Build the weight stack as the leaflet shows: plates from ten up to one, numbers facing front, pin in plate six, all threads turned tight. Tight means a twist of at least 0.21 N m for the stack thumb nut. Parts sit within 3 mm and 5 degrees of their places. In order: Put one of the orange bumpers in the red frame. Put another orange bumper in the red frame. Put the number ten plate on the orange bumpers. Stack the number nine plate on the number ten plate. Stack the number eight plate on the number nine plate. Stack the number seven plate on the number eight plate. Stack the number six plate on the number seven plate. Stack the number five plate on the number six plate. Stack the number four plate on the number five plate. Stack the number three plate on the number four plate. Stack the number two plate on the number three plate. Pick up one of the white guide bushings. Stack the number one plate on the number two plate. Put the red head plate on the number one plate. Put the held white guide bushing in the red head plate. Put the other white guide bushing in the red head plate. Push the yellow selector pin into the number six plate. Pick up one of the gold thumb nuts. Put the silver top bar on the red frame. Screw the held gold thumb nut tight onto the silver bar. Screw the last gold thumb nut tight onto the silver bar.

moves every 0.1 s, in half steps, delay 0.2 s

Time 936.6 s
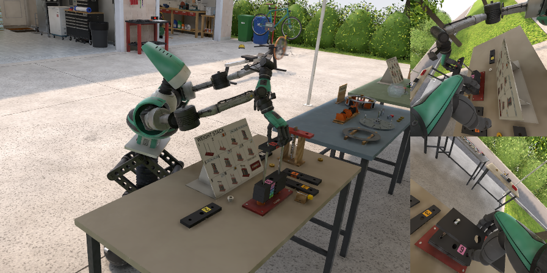C521 R584652631499600500581501441050t514514624i521579626m504578626r488577622l472575609e485631628 L573638711496600501521500598076t515499625i521408626m504408625r487408622l472406608e527624784

R496592502e489532481
R498602502e489532483
R498604504e491536485
R498594504e497534490
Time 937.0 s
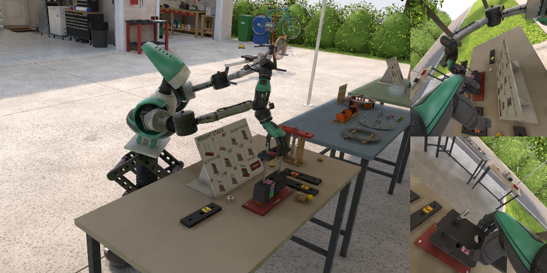C521 R584666631499600500581501441050t515514624i521579626m504578625r488577622l472575609e483636625 L572638711496600501521500598076t515499625i521408626m504408625r487408622l472406608e527625784

R496574504e498524494
R496562502
R498542502
R498528502
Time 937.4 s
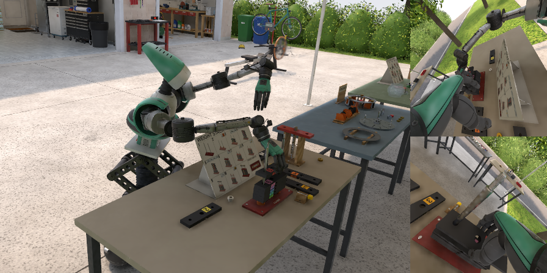C521 R584686631499600500581501441050t515514624i520579626m504578625r488577622l472575609e482643622 L572638711496600501521500598076t515499625i521408626m504408625r487408622l472406608e527625784

R498514502
R498508502
R498500502500500500500
R498500502
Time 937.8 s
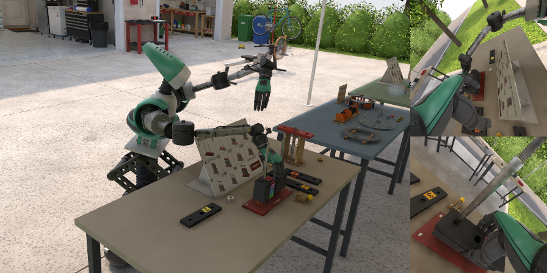C521 R585694631499600501581501441050t515514624i521579626m504578625r488577622l472575609e481645622 L573638711496600501521500598076t515499625i521408626m504408625r487408622l472406608e527625784

hold
hold
R498506502t502530493i500484497m500490497r500495499
R498504502t500510499i500494499m500496499r500498500
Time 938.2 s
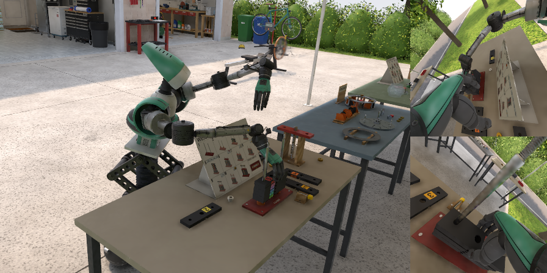C521 R585694631499600501581501441050t515514624i520579626m504578625r488577622l472575609e482645622 L572638711496600501521500598076t515499625i521408626m504408625r487408622l472406608e527625784

Rt500499500i500501500m500501500r500501500l500501500
Ri500501500m500501500r500501500l500502500
Rt500498500i500502500m500502500r500502500l500503500
Rt500498500i500502500m500502500r500502500l500503500
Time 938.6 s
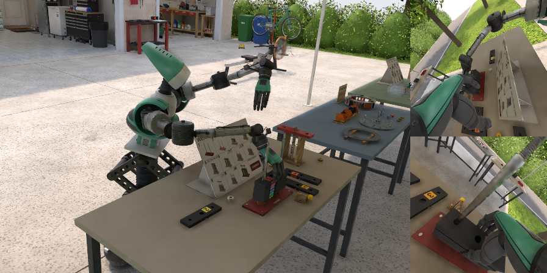C521 R585694631499600501581501441054t515512624i521581625m503580625r487579622l472575609e482646622 L572638711496600501521500598076t515499625i521408626m504408625r487408622l472406608e527625784

Rt500494499i500505500m500505500r500506500l500507500
Rt500491500i500511500m500510500r500510499l500511500
Rr500510499l501511499
R498498500i500505500m501505500
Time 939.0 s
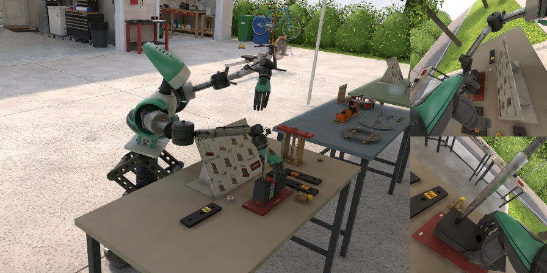C521 R584695631499600501581501441061t514508624i521585625m503583625r487583622l472581610e482646622 L572638711496600501521500598076t515499625i521408626m504408625r487408622l472406608e527625784

R498488500t501499500i500499500 L506498502
R498472500t501501500l500501500 L512498505
R500446500 L512500505
R500420500t500501500
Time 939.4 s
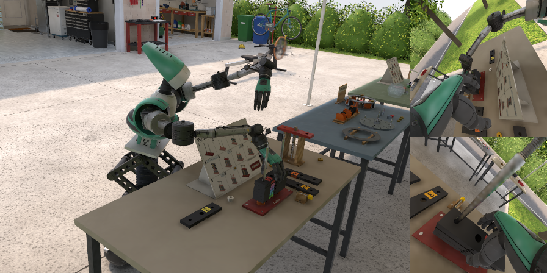C521 R584693631499600501581501441073t515502624i521591626m504590625r487591621l473590609e481645622 L574638712496600501521500598076t515499625i521408626m504408625r487408622l472406608e527625783

R500396502l499502499e501462508
R500382500e507454515
R496374500e509456517
R492370501500496500500l500499501e505452518
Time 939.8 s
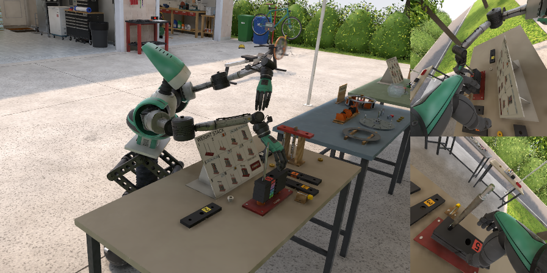C521 R584677631499600501581501441072t515503624i521590626m504590625r487591621l473591608e482641623 L574638712496600501521500598076t515499625i521408626m504408625r487408622l472406608e527625782

R476378502500490500500
R460382505500482500500
R433398507498472498500l500501500
R411418510498462498500
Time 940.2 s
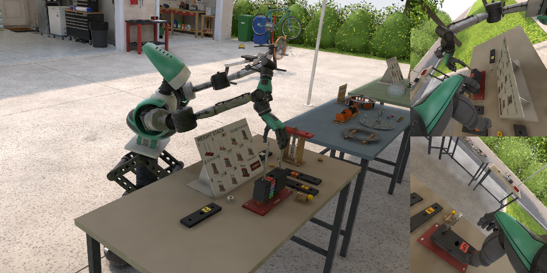C521 R580649632499600501585501447072t515503624i521590626m504590625r487591621l472591609e481630626 L574638712496600501521500598076t515499625i521408626m504408625r487408622l472406608e527625782

R399442509500456498500 L498498500
R401464509500456500500e425512461
R421484508500464500500
R443494508500474500500
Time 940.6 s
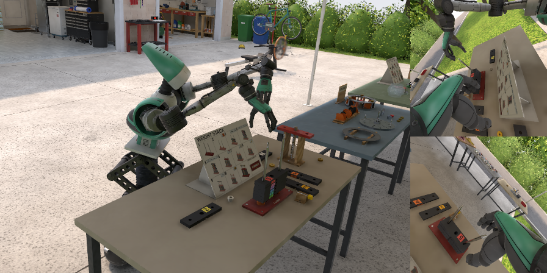C521 R561636633501600499596499472072t515503624i521590626m504590625r487591621l472591608e467631618 L574638712496600501521500598076t515499625i521408626m504408625r487408622l472406608e527625782

R470500506502486500500
hold
hold
R500500500500500502500
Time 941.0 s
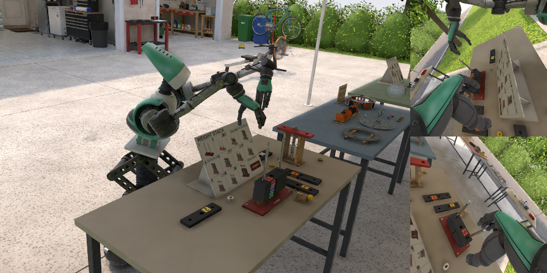C521 R553635635502600499599498484072t515503624i521590626m504590625r487591621l472591608e461633615 L574638712496600501521500598076t515499625i521408626m504408625r487408622l472406608e527625782

hold
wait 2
R500500500
R502502498 L502500498
hold
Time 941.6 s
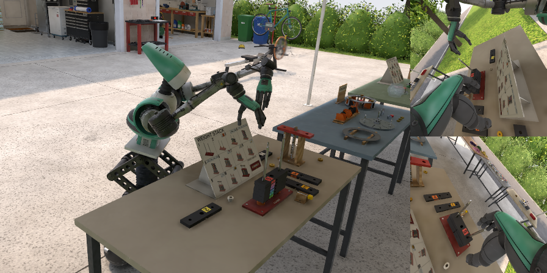C521 R553635635501600499599499484072t515503624i521590626m504590625r487591621l472591608e461633615 L574638712496600501521500598076t515499625i521408626m504408625r487408622l472406608e527625782

R502500498 L502500498
hold
hold
hold
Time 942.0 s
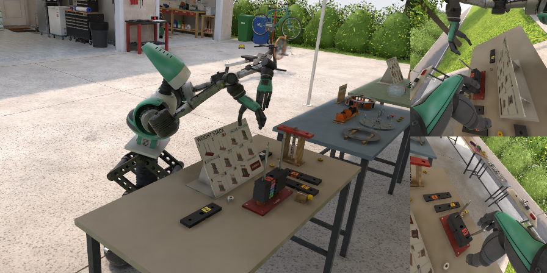C521 R554635634501600499599499484072t515503624i521590626m504590625r487591621l472591608e461633615 L575638712496600501521500598076t515499625i521408626m504408625r487408622l472406608e527625781

B499499500
B497497500
B494494501
B491491501
B489488501
B486485501
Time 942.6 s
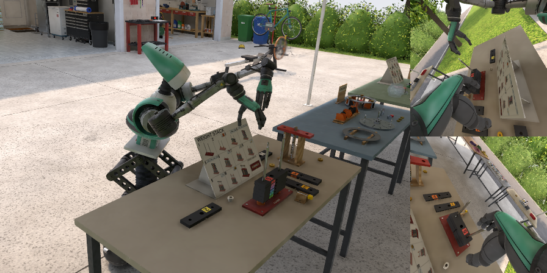C521 R553636634501600499599499484072t515503624i521590626m504590625r487591621l472591608e460633614 L574638711496600501521500598076t515499625i521408626m504408625r487408622l472406608e525625780

B484482502
B481479502
B479477502
B476475502
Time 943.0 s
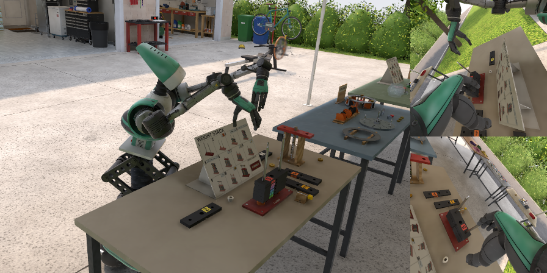C521 R547636629501600499599499485072t515503624i521590626m504590625r487591621l472591608e454633609 L568638707496600501521500598076t515499625i521408626m504408625r487408622l472406608e519625776

B474473502
B472471503
B470468503
B469466503
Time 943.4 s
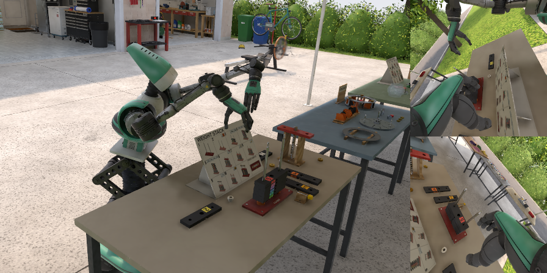C521 R537636622501600499599499485072t515503624i521590626m504590625r487591621l472591608e444633601 L557638699496600501520500598076t515499625i521408626m504408625r487408622l472406608e508625768

B467464503
B465463503
B463461504
B462460504
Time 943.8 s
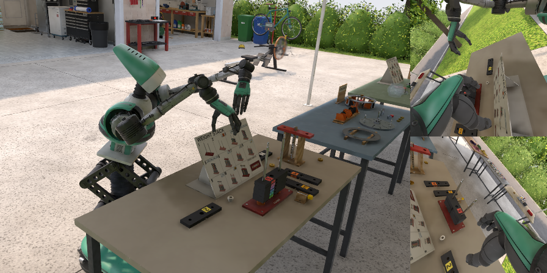C521 R523635611501600499599499486072t515503624i521590626m504590625r487591621l472591608e431633590 L542638689496600501519500598076t515499625i521408626m504408625r487408622l472406608e493625757

B462458504
B461457503
B460456503
B458456504
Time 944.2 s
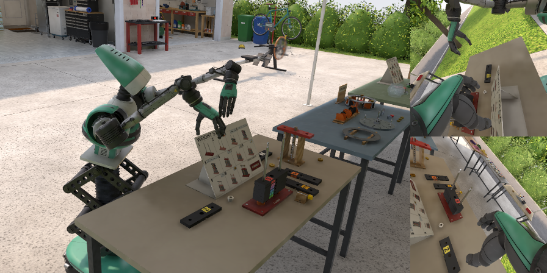C521 R506635599501600499599499487072t515503624i521590626m504590625r487591621l472591608e415633577 L525638677496600501518500598076t515499625i521408626m504408625r487408622l472406608e475625745

B458456504
B458455504
B458455504
B458455504
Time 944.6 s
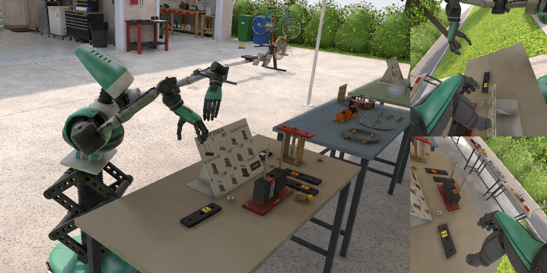C521 R489636584501600499599499488072t515503624i521590626m504590625r487591621l472591608e397633562 L506638663496600501517500599076t515499625i521408626m504408625r487408622l472406608e455625730

B458455504
B459455504
B459456504
B460457504
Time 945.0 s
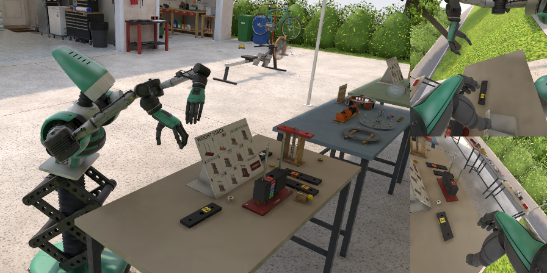C521 R468636568501600499599499490072t515503624i521590626m504590625r487591621l472591608e375633542 L485638646496600501516500599076t515499625i521408626m504408625r487408622l472406608e431625711

B460458504
B462459504
B463461503
B464462503
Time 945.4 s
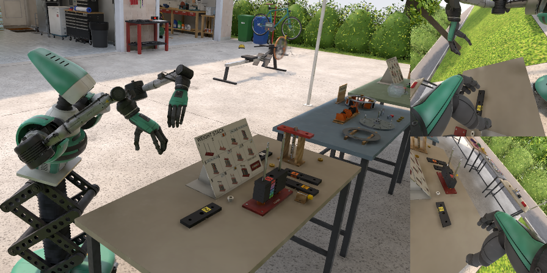C521 R451635554501600499600499491072t515503624i521590626m504590625r487591621l472591608e358633527 L467638633496600501515500599076t515499625i521408626m504408625r487408622l472406608e412625697

B465463503
B468465503
B470467503
B471469503
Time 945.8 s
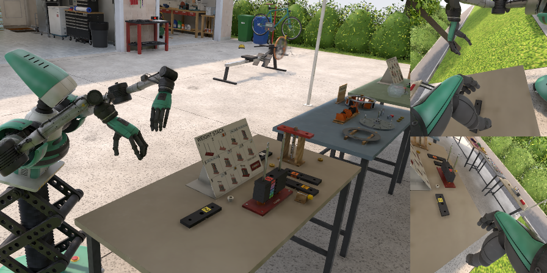C521 R436635541501600499600499492072t515503624i521590626m504590625r487591621l472591608e343633514 L451638620496600501514500599076t515499625i521408626m504408625r487408622l472406608e396625684

L502500502 B473471503
B475474502
B477476502
B480478502
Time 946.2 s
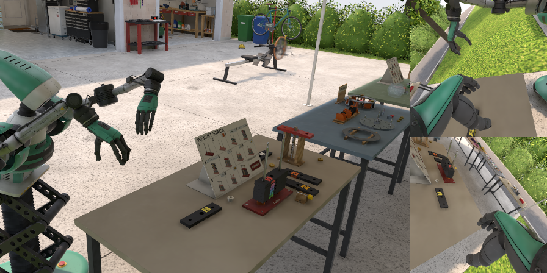C521 R425636532501600500600499492072t515503624i521590626m504590625r487591621l472591608e335633506 L440638611496600501513500599076t515499625i521408626m504408625r487408622l472406608e386625676

B483481502
B485484501
B487486501
B490489501
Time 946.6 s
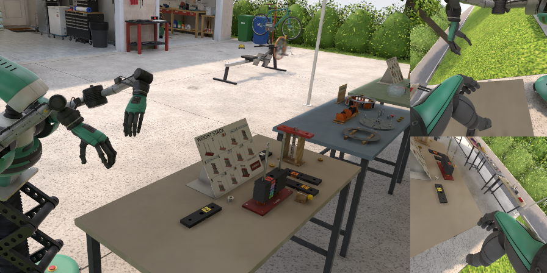C521 R416635524501600500600499493072t515503624i521590626m504590625r487591621l472591608e326633498 L430638603497600501513500599076t515499625i521408626m504408625r487408622l472406608e377625669

B492492501
B495495500
hold
B500499501
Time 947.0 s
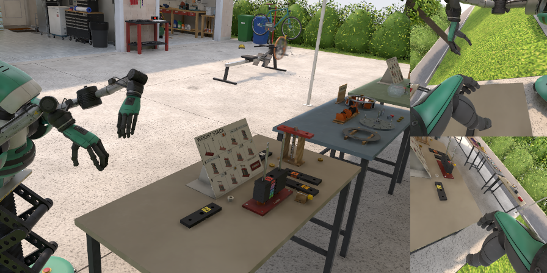C521 R411635520501600500600499493072t515503624i521590626m504590625r487591621l472591608e321633493 L425638599496600501512500599076t515499625i521408626m504408625r487408622l472406608e371625664

B500497502
B500494504
B500490506
B500488507
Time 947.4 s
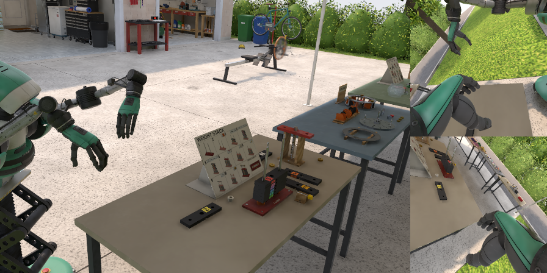C521 R412635520501600499600499493072t515503624i521590626m504590625r487591621l472591608e321633493 L426638599496600500512500599076t515499625i521408626m504408625r487408622l472406608e371625664

B500485509
B500483510
B500479513
B500477514
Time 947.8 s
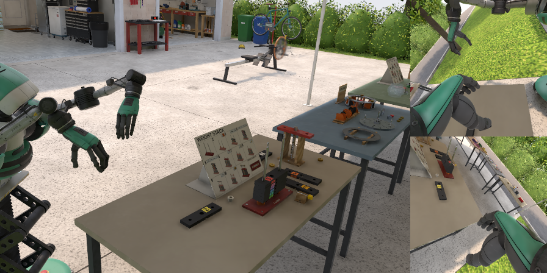C521 R413635518501600499600499495072t515503624i521590626m504590625r487591621l472591608e323633489 L425638597496600500510500599076t515499625i521408626m504408625r487408622l472406608e370625661

B500474516
B500472516
B500469518
B500467520
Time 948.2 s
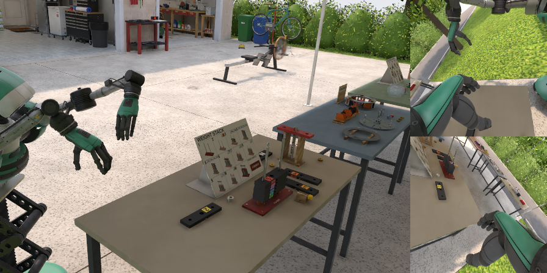C521 R416635514501600499600499499072t515503624i521590626m504590625r487591621l472591608e327633481 L425638594496600500506500600076t515499625i521408626m504408625r487408622l472406608e367625655

B500464522
B500462523
B501459524
B501457526
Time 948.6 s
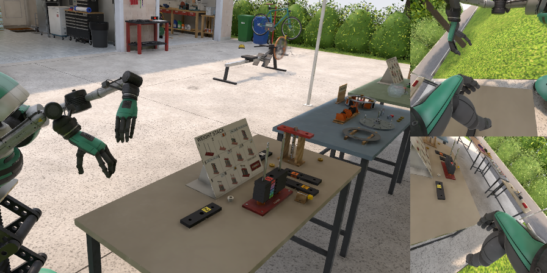C521 R421635508501600499600499505072t515503624i521590626m504590625r487591621l472591608e336633468 L425638588496600500500500600076t515499625i521408626m504408625r487408622l472406608e363625644

B501454528
B500453529
B501451530
B501449530
